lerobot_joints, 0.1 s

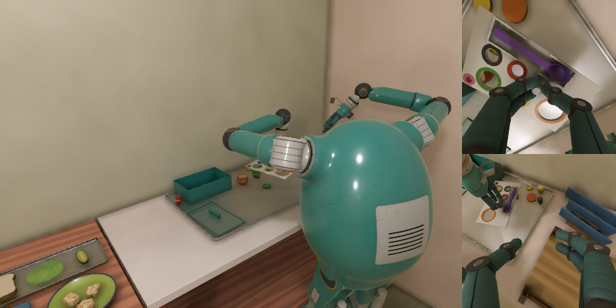R joints 68 82 -41 117 -82 62 -86, 476 -192 255, 41 49 -77, 76 -65 0, 53, tips 0 -36 145, 12 34 147, -12 35 147. L joints 84 37 -63 93 -103 99 -45, 481 69 115, 10 8 -99, -43 -89 -11, 3, tips 0 11 145, 12 -8 146, -12 -11 147. Torso joints 485. Base. Camera -783 638 689, 90 -24 -35, -28 -96 -6
{"right_j1.pos": 68.1, "right_j2.pos": 81.8, "right_j3.pos": -40.9, "right_j4.pos": 117.2, "right_j5.pos": -81.9, "right_j6.pos": 62.4, "right_j7.pos": -86.0, "right_grip.pos": 42, "right_thumb_x.pos": 0.0, "right_thumb_y.pos": -35.9, "right_thumb_z.pos": 145.1, "right_index_x.pos": 11.5, "right_index_y.pos": 34.3, "right_index_z.pos": 146.8, "right_middle_x.pos": -11.5, "right_middle_y.pos": 34.6, "right_middle_z.pos": 146.6, "left_j1.pos": 84.4, "left_j2.pos": 36.8, "left_j3.pos": -62.6, "left_j4.pos": 93.0, "left_j5.pos": -102.9, "left_j6.pos": 99.4, "left_j7.pos": -45.3, "left_grip.pos": 3, "left_thumb_x.pos": 0.0, "left_thumb_y.pos": 11.1, "left_thumb_z.pos": 145.1, "left_index_x.pos": 11.5, "left_index_y.pos": -7.9, "left_index_z.pos": 146.0, "left_middle_x.pos": -11.5, "left_middle_y.pos": -10.9, "left_middle_z.pos": 147.1, "t1.pos": 485.2, "forward.pos": 0.0, "left.pos": 0.0, "turn_left.pos": 0.0}

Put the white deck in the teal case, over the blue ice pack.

{"right_j1.pos": 68.2, "right_j2.pos": 81.8, "right_j3.pos": -40.8, "right_j4.pos": 117.2, "right_j5.pos": -81.9, "right_j6.pos": 62.5, "right_j7.pos": -85.9, "right_grip.pos": 42, "right_thumb_x.pos": 0.0, "right_thumb_y.pos": -35.3, "right_thumb_z.pos": 145.0, "right_index_x.pos": 11.5, "right_index_y.pos": 34.0, "right_index_z.pos": 146.4, "right_middle_x.pos": -11.5, "right_middle_y.pos": 34.0, "right_middle_z.pos": 146.5, "left_j1.pos": 83.8, "left_j2.pos": 42.8, "left_j3.pos": -62.6, "left_j4.pos": 94.1, "left_j5.pos": -100.6, "left_j6.pos": 99.3, "left_j7.pos": -40.3, "left_grip.pos": 0, "left_thumb_x.pos": 0.0, "left_thumb_y.pos": -3.0, "left_thumb_z.pos": 138.7, "left_index_x.pos": 11.5, "left_index_y.pos": 0.7, "left_index_z.pos": 141.9, "left_middle_x.pos": -11.5, "left_middle_y.pos": 3.1, "left_middle_z.pos": 141.4, "t1.pos": 484.9, "forward.pos": 0.0, "left.pos": -0.1, "turn_left.pos": 0.0}
